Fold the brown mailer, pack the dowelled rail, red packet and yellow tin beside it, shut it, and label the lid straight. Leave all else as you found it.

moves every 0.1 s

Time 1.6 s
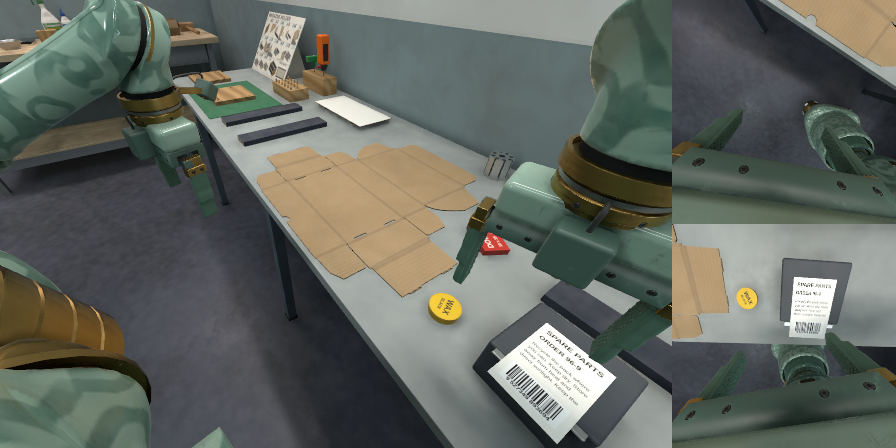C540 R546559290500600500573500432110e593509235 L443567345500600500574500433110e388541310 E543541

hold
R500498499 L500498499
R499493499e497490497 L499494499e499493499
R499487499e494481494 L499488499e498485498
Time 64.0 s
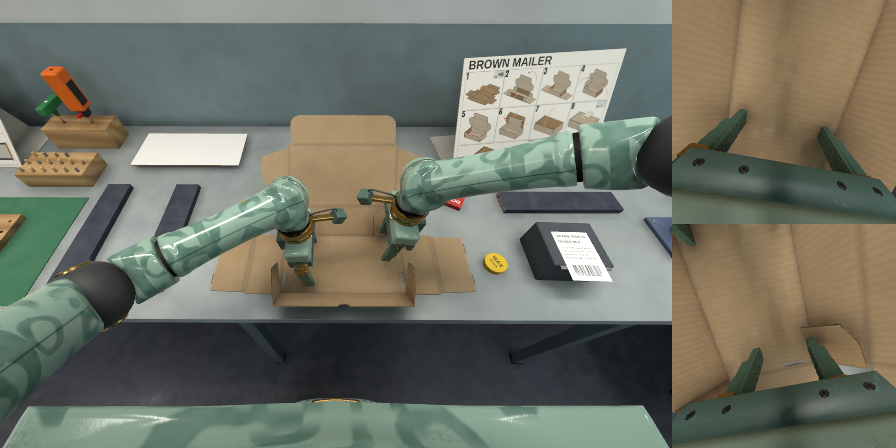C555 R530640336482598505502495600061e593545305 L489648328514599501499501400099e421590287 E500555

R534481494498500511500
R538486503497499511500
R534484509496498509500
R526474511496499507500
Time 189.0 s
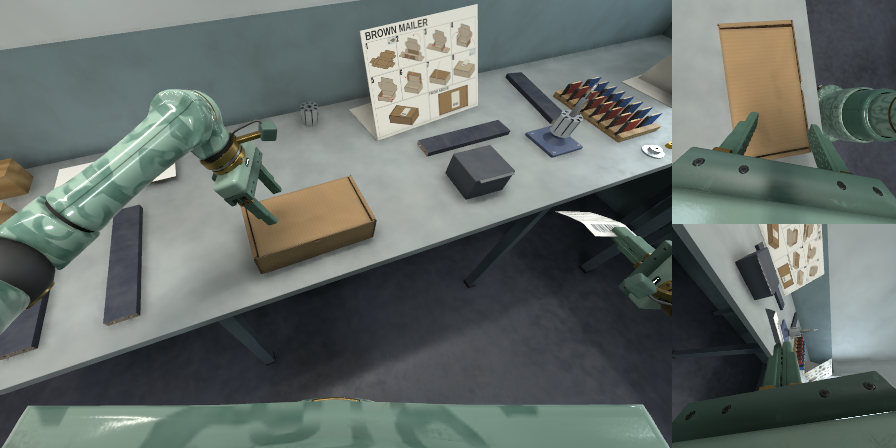C555 R631610325503526597501403526000e640534235 L472612341541591500500500400069e402577287 E500555

hold
hold
hold
hold
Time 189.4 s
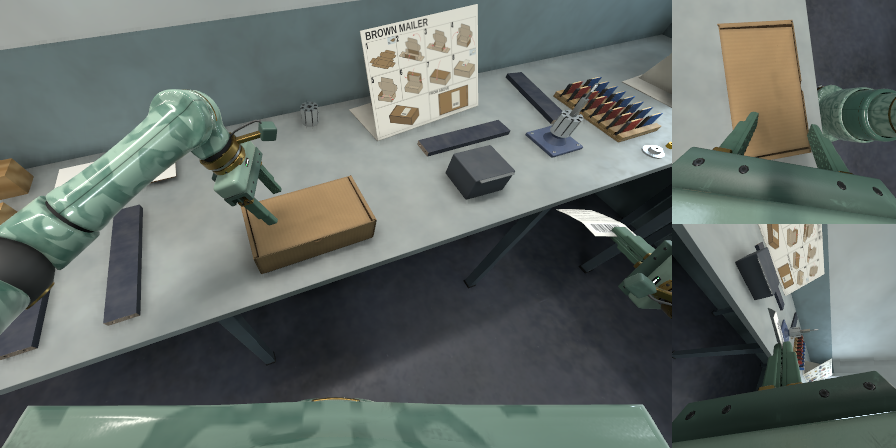C555 R631610325503526597501403526000e640534235 L472612341542591500500500400069e402577287 E500555

R478500503500498500500 L497506513499490506474
R455499506500496500500 L493512526498480513460
R444499508500496500500 L491515533497476516464
R445500508500496500500 L492514531497477515500
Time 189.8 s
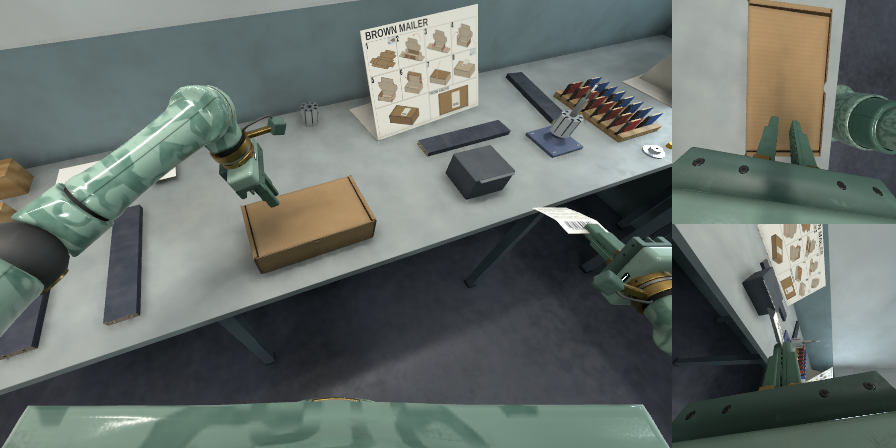C555 R617610327499526597500403526000e640538236 L470616350527596505522499403016e408574293 E500555

R445500508500495500500 L495509519499485510500
R445499507500495500500 L498503507500494504500
R444499507500495500500
R444499507500495500500
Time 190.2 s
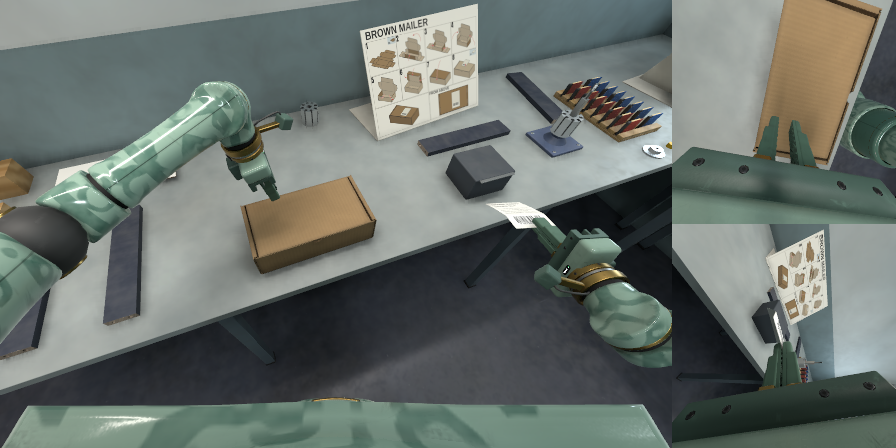C555 R594610331493526596498404526000e638549240 L469619355518598507535500406016e412573296 E500555

R445500508500495500500
R446500508500495500500
R445499507500495500500e483537519
R445499507500495500500e481535521
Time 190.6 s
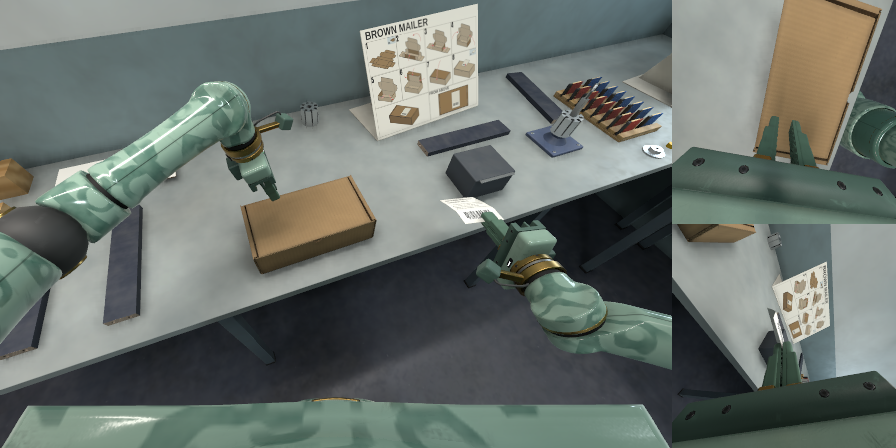C555 R571610334487526596496404526000e633565246 L469619355518598507535500406016e412573296 E500555

R444499507500495500500e477536522
R445500507500495500500e473535523
R445500507500495500500e470533523
R445499508500495501500e467531524
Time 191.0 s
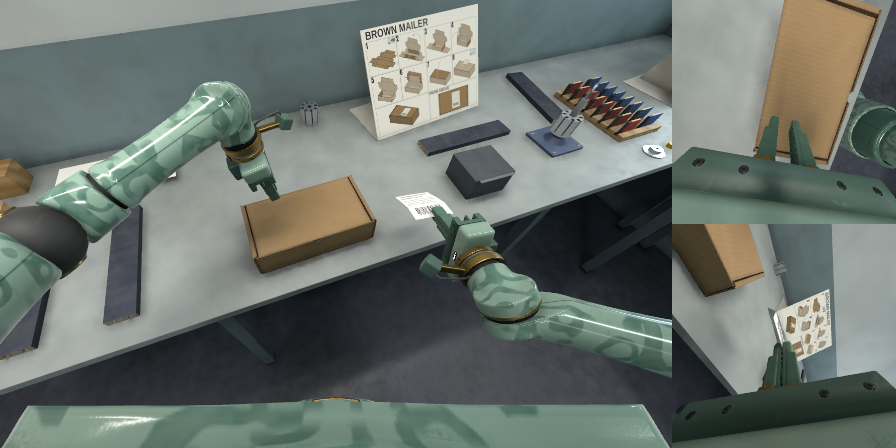C555 R547610338480526594494403525000e622579256 L469619355518598507535500406016e412573296 E500555

R445500507500496500500e465529524
R446500507500496500500
R446499507500495500500
R445499507500495500500
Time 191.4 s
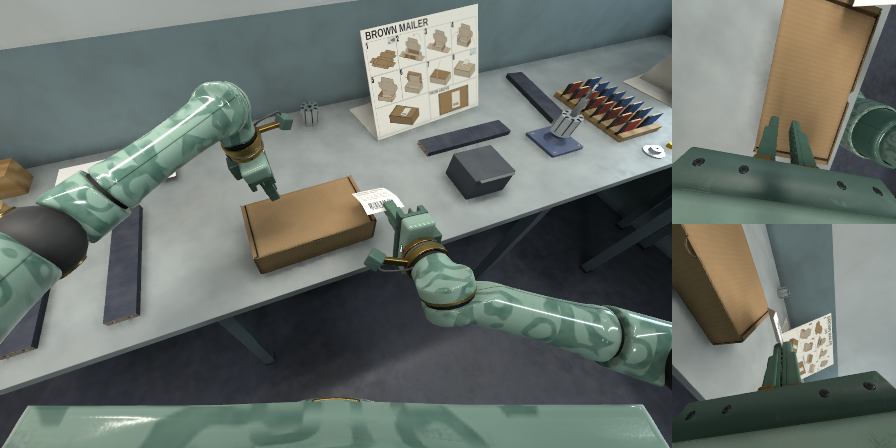C555 R524610341475526593493403525000e606591265 L469619355518598507535500406016e412573296 E500555

R445500507500495500500e458515522
R445500507500495500500e458511522
R446500507500495501500e457509520
R450500506500496501500e459506516
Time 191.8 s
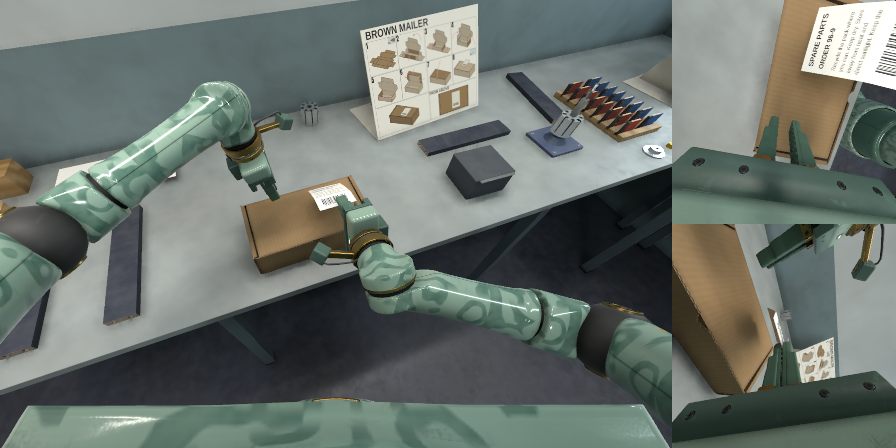C555 R501610344468526591491403524000e588596274 L469619355518598507535500406016e412573296 E500555

R468499503500497500500
R488499500
hold
hold
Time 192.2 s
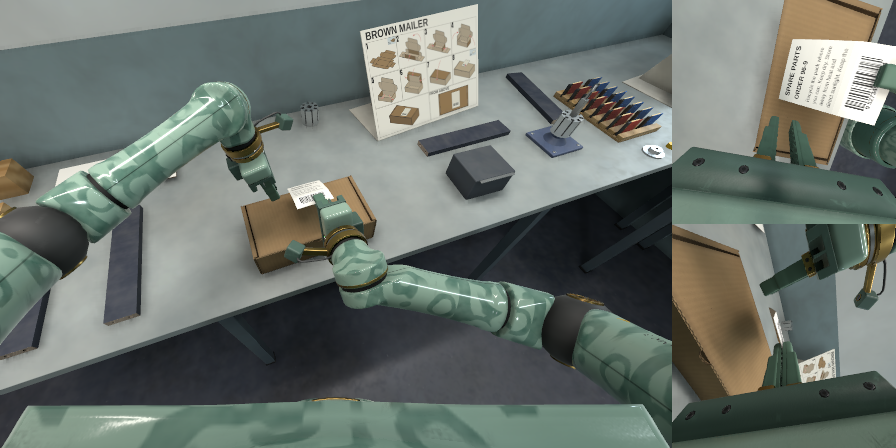C555 R493610345466526590490403524000e581597277 L469619355518598507535500406016e412573296 E500555

hold
hold
R501500500
hold
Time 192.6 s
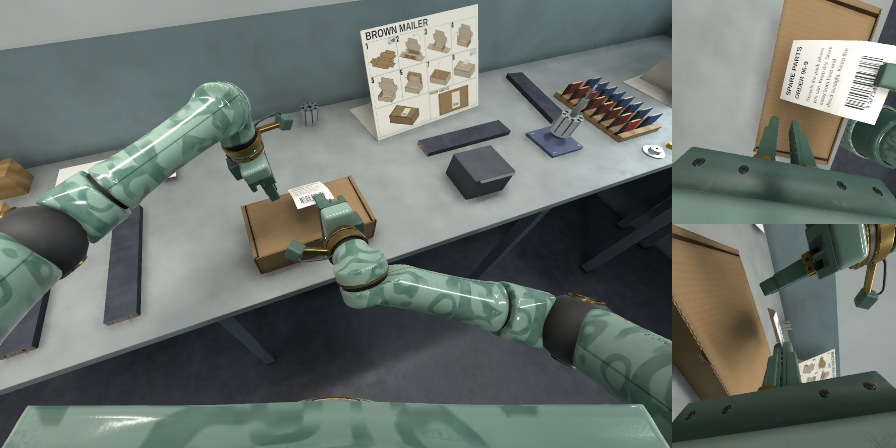C555 R493610345466526590491403524000e581597277 L469619355518598507535500406016e412573296 E500555

hold
hold
R500509499 L509500502
R500519500 L519501505
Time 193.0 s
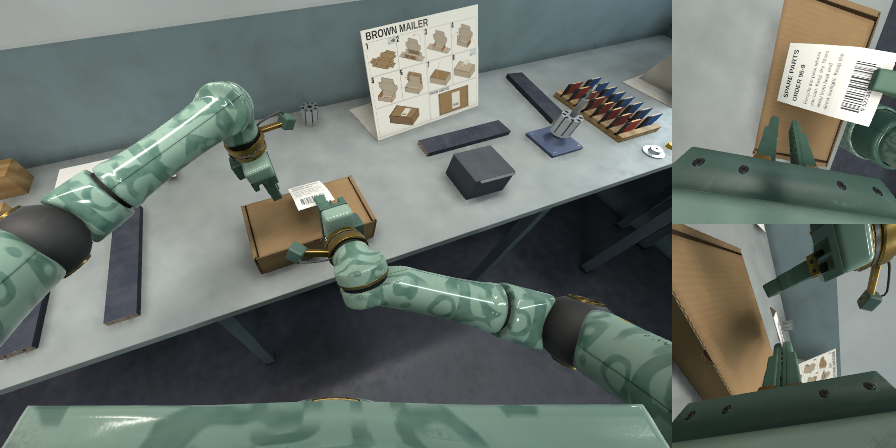C555 R493613346466526590490403524000e582597276 L471619355518598507535500406016e413573296 E500555

R500525500 L525502507
R500524499 L524502507
R500519497 L523502506
R501514497 L521503506
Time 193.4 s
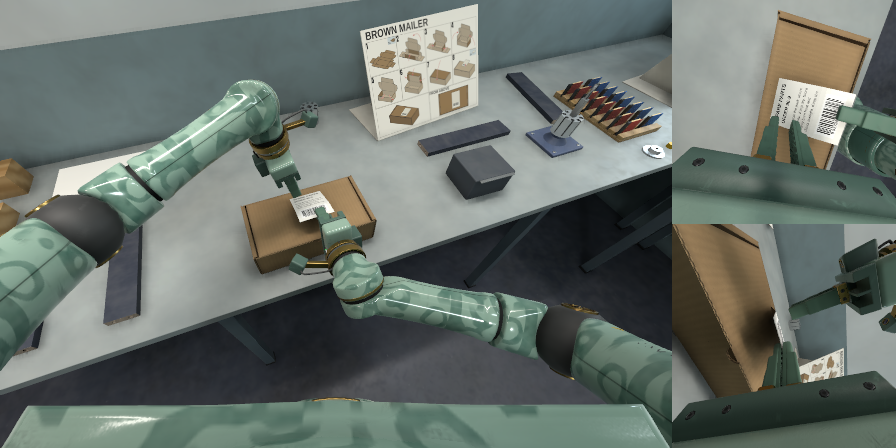C555 R493622345466526590491403524000e580599274 L481620358518598507535500406016e422572300 E500555

R502512497501500501500 L518507505
R502512497502501501500 L514511504
R501511497504501501500 L509515502
R501510497505500502500 L505518501
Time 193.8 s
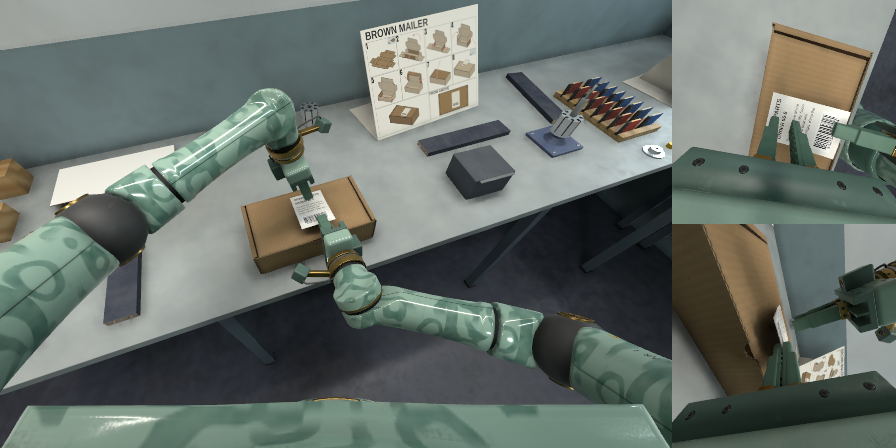C555 R493627344466521592492402520000e579601271 L486625360518598507535500406016e429573301 E500555

R501506497 L502517500
R500502498 L501514500
L500512499
L500511499
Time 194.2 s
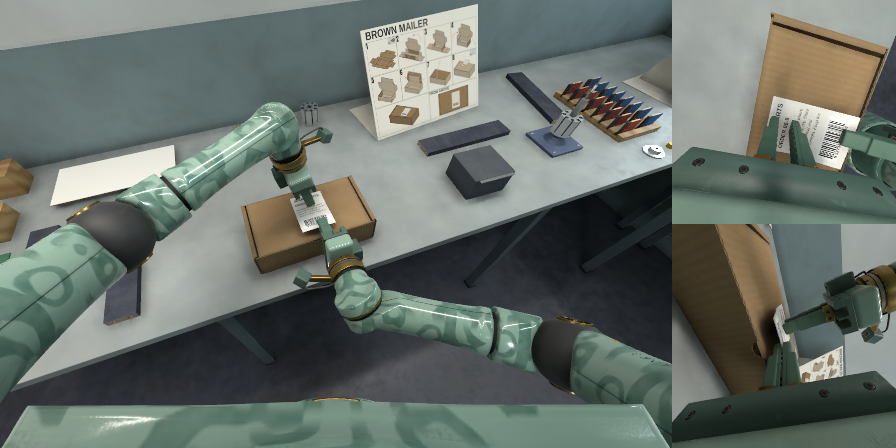C555 R494628344466519592493402518000e579602270 L487631360518598507535500406016e431576300 E500555

hold
hold
R500497500 L499507500
R500494500500500500513
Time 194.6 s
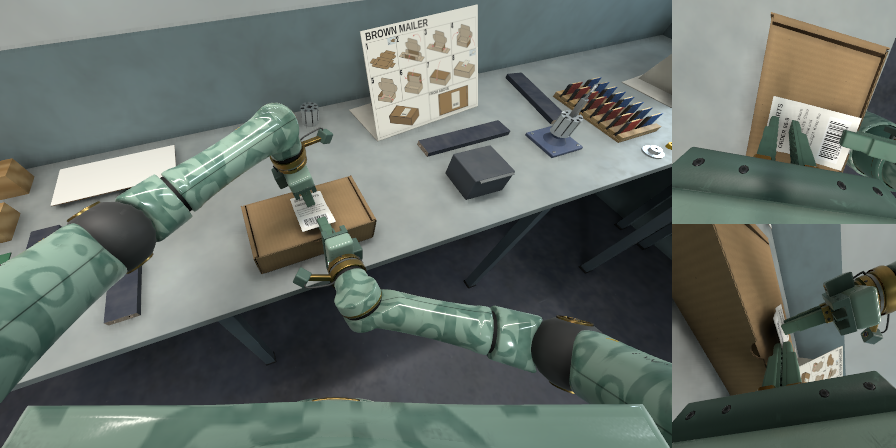C555 R493627344466519592493402518001e579602271 L487631360518598508535501406016e431576300 E500555

R501494499
R502496497
R504497491e507500498
R506497484
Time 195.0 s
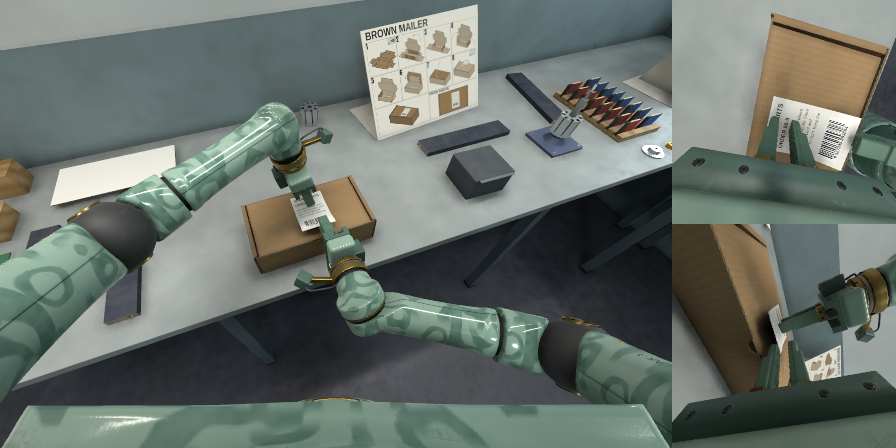C555 R495625341466519592493402518013e581601270 L487630361518598508535501406016e431576300 E500555

R508497480
R511496481500500500509 L500506499
R524491487496500499500 L501498496
R539486495492500497524 L503491491
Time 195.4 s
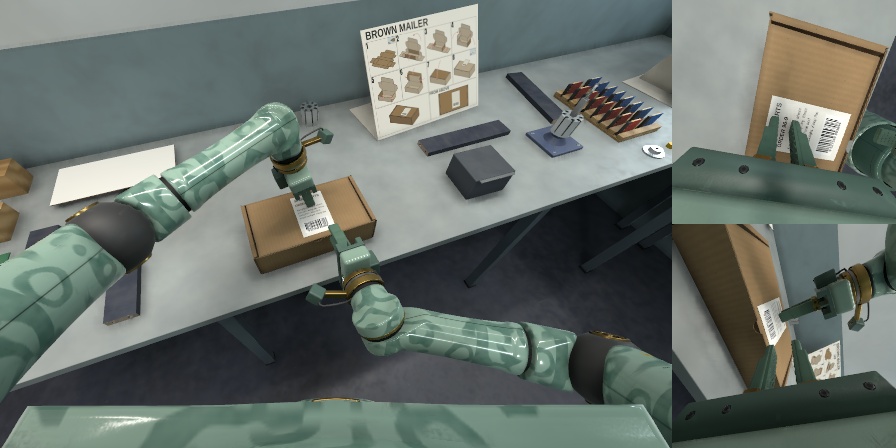C555 R503623334466524591492403522036e588601265 L487630359518598507535500406016e431576299 E500555

R547483508490500496500e544474506 L507489483
R546484518490500496519e541468513 L509494477
R545486527490500496500e537464516 L506503482
R545487531489500496519 L503510491
